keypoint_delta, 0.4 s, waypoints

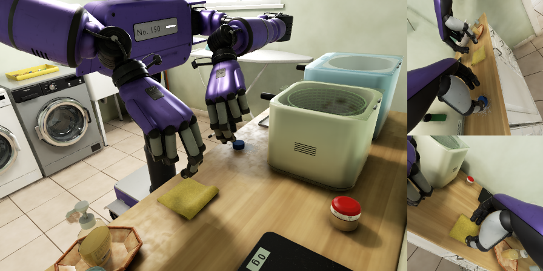R -103 409 626, 0 100 0, 76 0 -65, 59, tips 26 40 217, 41 124 219, 11 125 219, -17 71 115, -37 68 104. L 60 446 860, 24 96 -13, 27 6 96, 58, tips 26 -39 217, 42 -124 219, 11 -124 219, -17 -70 116, -37 -69 105. Camera 515, -3 47 88, 100 7 0

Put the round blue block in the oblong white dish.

R500500500497500503503500497t500501500i500500500m500500500r500500500l500500500 L523525512510497495511499504t500499500i500500500m500501500l501500500
